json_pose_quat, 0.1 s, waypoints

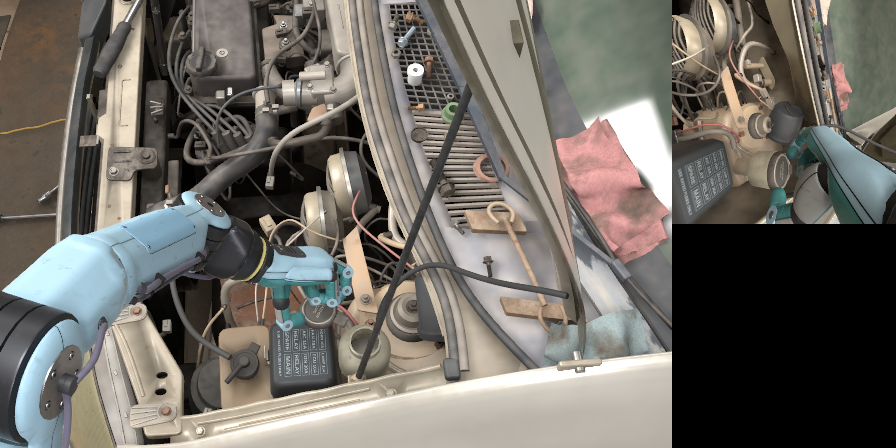R 582 396 911, 25 -48 -84, 89 46 0, 27, tips 16 18 107, 16 76 108, 6 45 63, -10 43 56, -22 42 51. Camera 578 -92 2007, 3 50 -87, 100 -7 -1
{"arm": {"position": [0.582, 0.396, 0.911], "rotation": [0.241, 0.499, 0.820, -0.145], "gripper": 0.027, "thumb": [0.016, 0.018, 0.107], "index": [0.016, 0.076, 0.108], "middle": [0.006, 0.045, 0.063], "ring": [-0.010, 0.043, 0.056], "little": [-0.022, 0.042, 0.051]}}

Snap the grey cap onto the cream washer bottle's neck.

{"arm": {"position": [0.621, 0.383, 0.931], "rotation": [0.230, 0.572, 0.768, -0.171], "gripper": 0.012, "thumb": [0.017, 0.030, 0.104], "index": [0.018, 0.063, 0.104], "little": [-0.021, 0.041, 0.052]}}
